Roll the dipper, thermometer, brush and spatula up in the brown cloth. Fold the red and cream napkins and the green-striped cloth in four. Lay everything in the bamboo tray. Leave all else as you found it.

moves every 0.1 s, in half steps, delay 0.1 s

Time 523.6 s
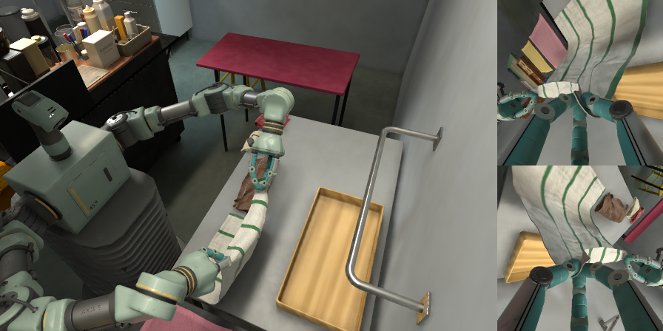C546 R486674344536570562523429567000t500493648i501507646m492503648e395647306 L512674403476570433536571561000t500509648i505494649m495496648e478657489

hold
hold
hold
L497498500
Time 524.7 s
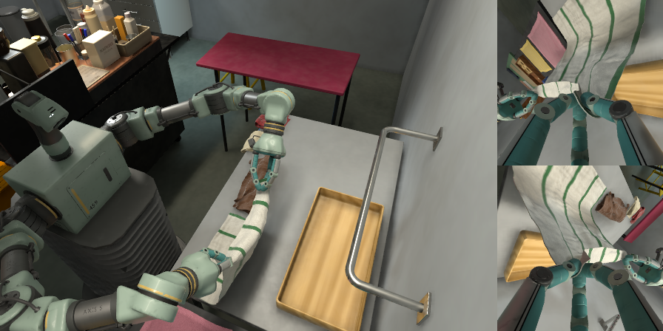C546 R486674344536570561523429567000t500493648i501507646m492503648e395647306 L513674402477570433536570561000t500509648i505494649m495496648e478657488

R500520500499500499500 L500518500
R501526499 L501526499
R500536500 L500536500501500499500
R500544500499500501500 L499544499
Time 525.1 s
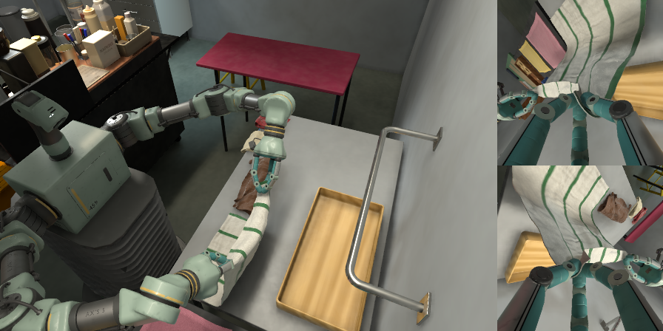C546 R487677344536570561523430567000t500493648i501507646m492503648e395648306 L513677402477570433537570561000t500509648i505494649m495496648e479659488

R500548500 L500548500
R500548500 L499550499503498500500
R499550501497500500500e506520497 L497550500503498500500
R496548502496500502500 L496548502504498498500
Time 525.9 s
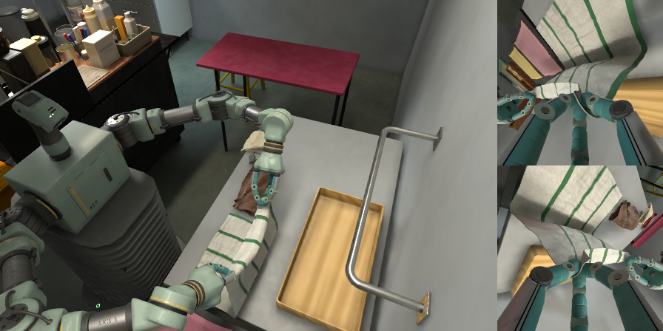C546 R486693344535573559524432569000t500493648i501507646m492503648e395654303 L513693402478573435537568564000t500509648i505494649m495496648e479667491

R478546512494500503500 L476546508506500497500
R475544512493500502500 L473544511506500497500
R473542513492500503500 L473542511506498497500
R471542513493500504500 L472540512508498497500
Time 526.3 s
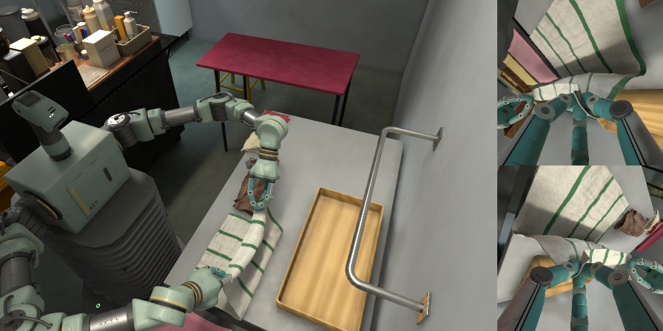C546 R483701346535575556525435571000t500493648i501507646m492503648e393657301 L510701404480575437538565566000t500509648i505494649m495496648e479671495

R471540513493500504500 L472540512508498497500
R469538515492502506500 L468538514510500498500
R466536515492502506500 L466536515508500497500
R464534518492502506500 L464534515510500498500
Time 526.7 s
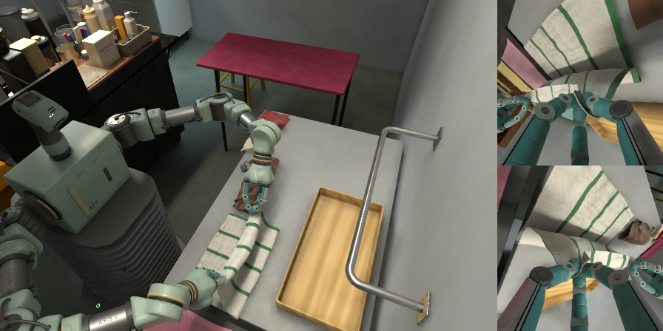C546 R479708348533578553527439574000t500493648i501508646m492503648e391658300 L506708406481578441538561569000t500509648i505494649m495496648e478673499

R462532519492500506500 L461534515511500497500
R462532519492500506500 L461532515511498497500
R462530519490500507500 L461530515511498497500
R462528519489502506500 L459530517511498497500
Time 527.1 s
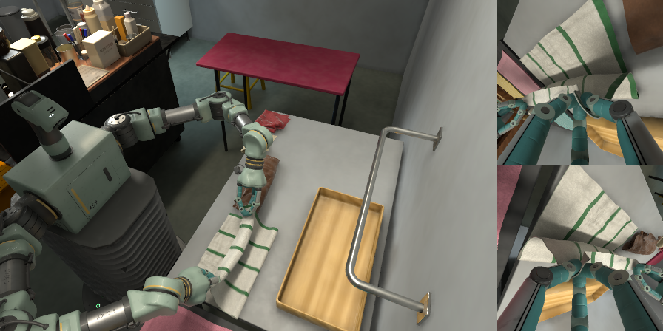C546 R473714351530582549530443577000t500493648i501508646m492504648e389657299 L500714408483582445539557573000t500509648i505494649m495496648e477675502

R461528518489502506500 L459528517511500497500
R461526518489502506500 L459528517513500495500
R462524517490500507500 L461522515511500497500
R468520516492500506500t500516491 L466518512511500497500
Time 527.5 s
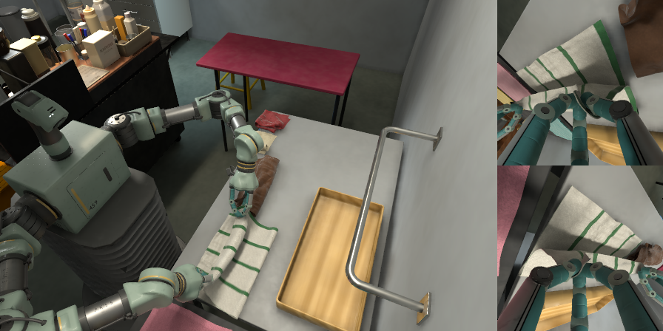C546 R467719353528585544532449580000t500493648i501508646m492504648e388656298 L494719411485585450540551576000t500509648i505494649m495496648e476676505

R473514513493500504500 L473514511
R479510510 L480510509507500498500
R486504506497500503500
L492500503
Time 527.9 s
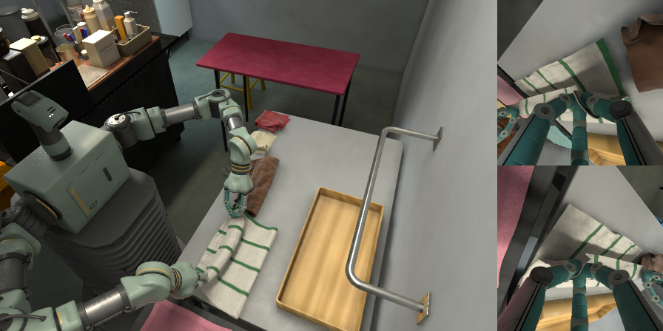C546 R463722355526588541534452581000t500493648i501508646m492504648e387655298 L490722413486588454540547578000t500509648i505494649m495496648e476676506

hold
hold
R499498501
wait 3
R496500502 L496500502
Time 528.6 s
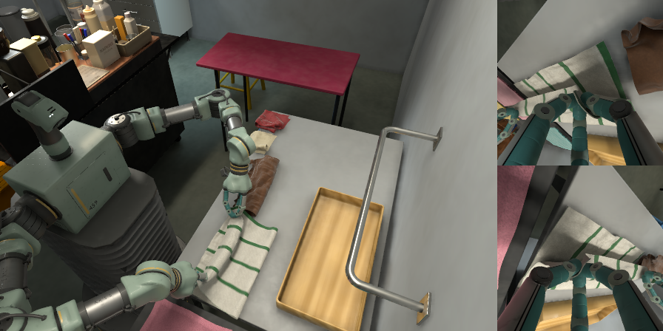C546 R463722355525588540534453581000t500493648i501508646m492504648e388654299 L489722413486588455540547579000t500509648i505494649m495496648e476675506

R492504503499500501500 L493502502503500500500
R487508505497500503500 L490506504
R483512506496500504500 L486510506506500500500
R479516508494500506500 L485514507507500501500
R478520509496500507500 L482518508509498503500
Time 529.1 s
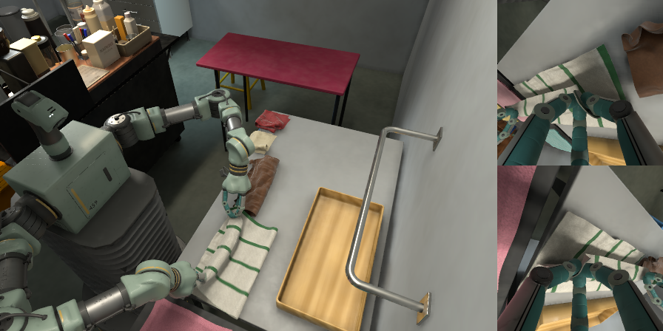C546 R462723356524589539535454582000t500493648i501508646m492504648e388654299 L488723413486589456540546579000t500509648i505494649m495496648e476676506

R476524511 L480520509507498501500
R476526511499500504500 L480522509
R479526510 L485520510503500500500
R482522508499500501500 L486516509
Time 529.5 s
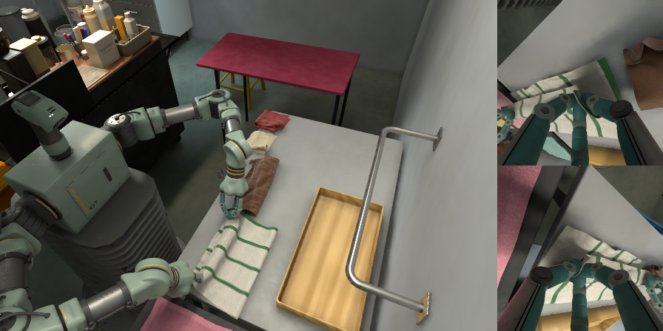C546 R458727357521590538536457583000t500494648i501508646m492504648e388655299 L486726415485590460539543581000t500509648i505494649m495496648e476676507

R485516507 L490512507
R489512503 L493510504
hold
R496502502 L496502502
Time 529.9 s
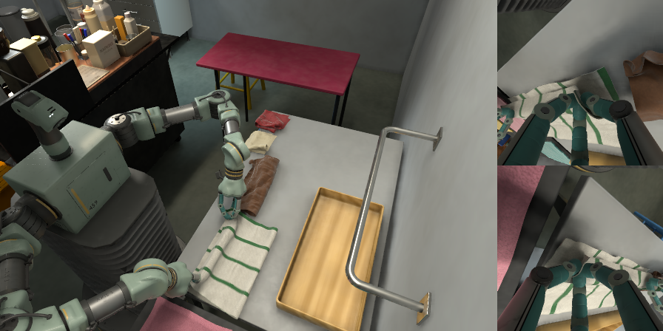C546 R456731358520590537536458583000t500494648i501508646m492504648e388656299 L484729416485590460539542582000t500509648i505494649m495496648e475678508

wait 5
Ri488486490 Li480514485
Rt500511493i492489493m515492490 Lt500487493i485511489m513508491
Rt500502497i501494498m506498496 Lt500495496i496505494m503503496
Rt500496499i507497501m500501499 Lt500501498i503501497m496499498
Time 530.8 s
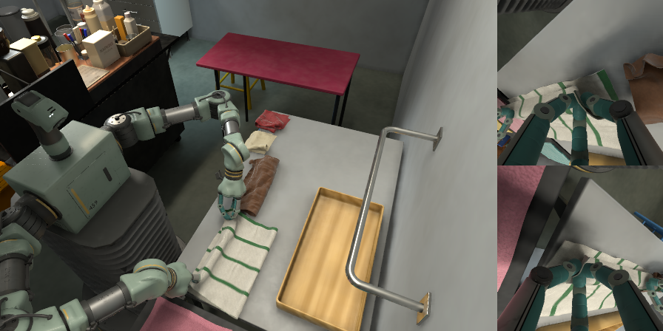C546 R456731359520590537536458583000t500493647i501508646m491504648e388656298 L484730416485590460539542582000t500509648i506494649m495496648e475678508

Rt500496499i507500501m499502499 Lt500502499i504501498m495499499
Ri508500501 Li504501499m495499500
Rt500496500i507501501m498502499 Lt500504499i505499499m494497500
Rm497502499 Lt500503500i503498500m497498500
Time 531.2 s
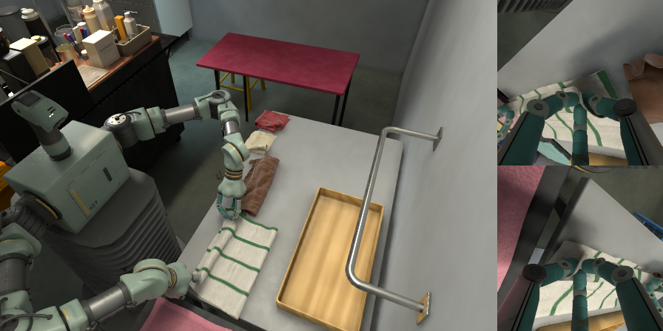C546 R456731359520590537536458583006t500489646i509507646m490505647e388656298 L484730416485590460539542582006t500511647i509495646m490495646e475678508

Ri503500500m498502500
hold
Rt500497500i502502500m497502501 Lt500503500i503498500m497498500
hold
Rm497501500 Li503498500
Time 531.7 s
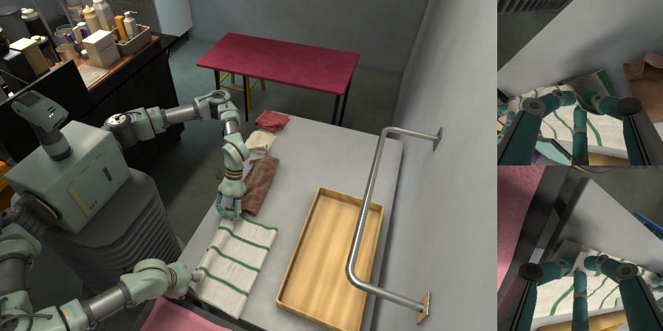C546 R456731359520590537536458583014t500485647i513507647m487508647e388656298 L484730416485590460539542582014t500515647i513493646m487493646e475678508

hold
Rt500497500i503502500m497502500 Lt500503500i503498500m497498500
Rt500497500m497502500
hold
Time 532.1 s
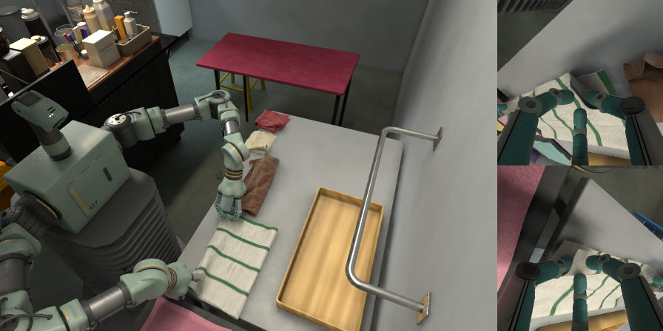C546 R456731359520590537536458583020t500482647i515509647m485509647e388656298 L484730416485590460539542582020t500518647i516491646m484491646e475678508

Ri502501500
Rt500497500i503502500m497502500 Lt500503500i503498500m497499500
Rt500497500 Lt500503500
Lt500503500
R497496500
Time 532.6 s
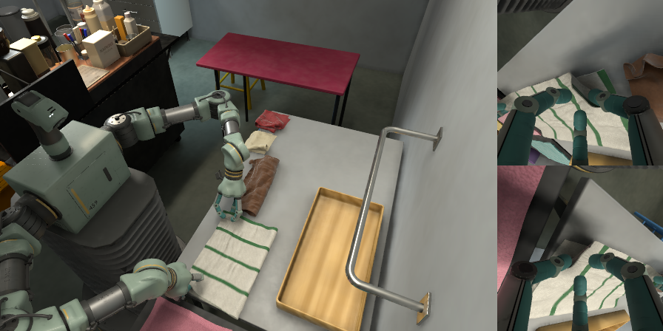C546 R456731359520590537536458583027t500478647i519511647m481511647e388656298 L484730416485590460539542582027t500521647i518489646m481489646e475678508

Rt500496500i503502500m497502500 Lt500504500i503498500m497498500
R496496502 L496496502t500503500
Ri503501500m497502500 Lt500504500i504498500m496497500
R493496502t500496500i504502500m496502500 L494496503t500504500i504498500
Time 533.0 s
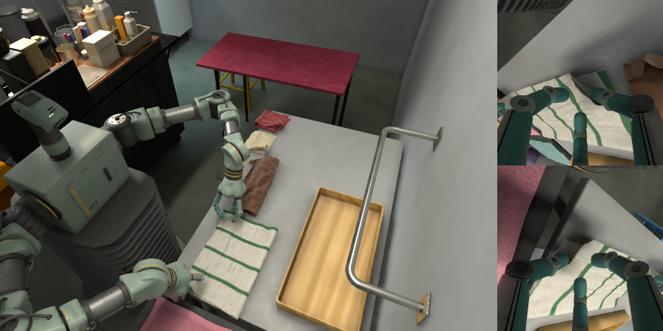C546 R456731359520590537536458583034t500474647i521513647m478513647e388656298 L484730416485590460539542582034t500525647i521487646m478488646e475678508

R492496500 L493498504t500504500i504498500m496498500
R480496503t500496500i504502500m496502500e493490499 L488498510t500503500
R469496506t500497500i503502500e487490496 L479498516t500503500i503498500m497498500
R455496512t500497500i503501500m497501500 L467496524e491496524
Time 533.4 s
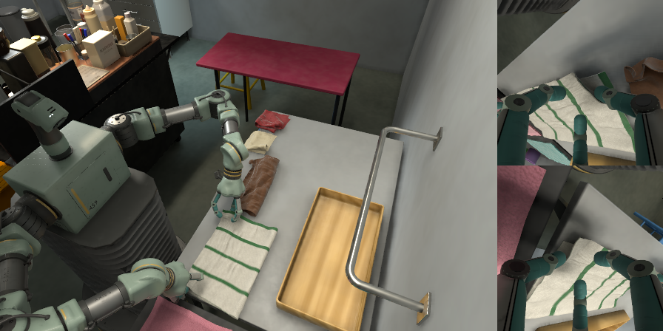C546 R454731359521590537536458583043t500470647i525515647m475515647e387656298 L483730417485591460539542582043t500530647i525485646m474486646e475678509

R448494514t500497500i503501500m497501500 L458494529t500503500i503499500m498498500e488494527
R452490513m498501500 L460492528
R462486508t500498500i502502500m498502500 L467488524t500503500i502499500m497499500
R472474506 L475480518
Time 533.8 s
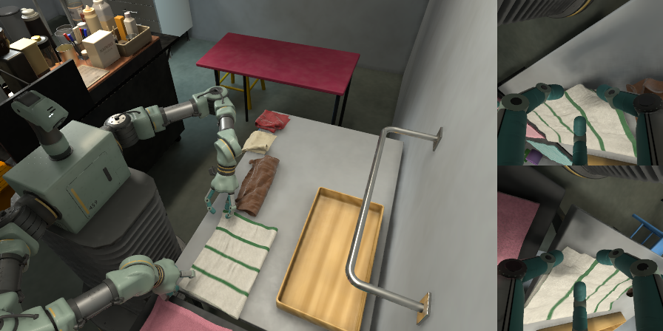C546 R447730361521590537536458583049t500467647i528516647m472516647e383653297 L477729421485591460539542582049t500533647i528484646m472484646e473677513

R479464502t500498500i502501500m498501500 L481468515t500502500i502498500m498499500
R484454502 L485460510
R487454502t500498500i502501500m498501500 L487456507t500501500m499499500
R492458503 L493460504t500501500
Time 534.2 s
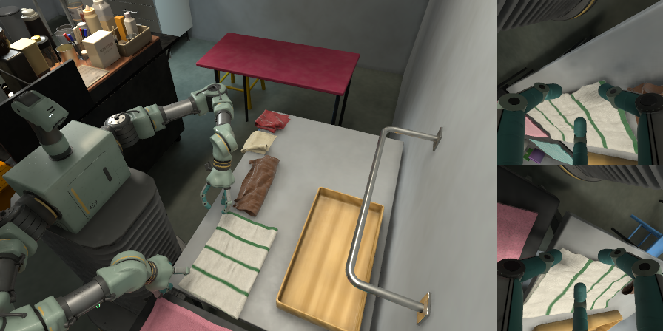C546 R444725361521590537536458583053t500465647i530517647m470517647e380651296 L474725423485591460539542582053t500535647i530482646m470483646e471676516

R496468502 L496468502
R497480500 L497478500
L497488500
R497494500
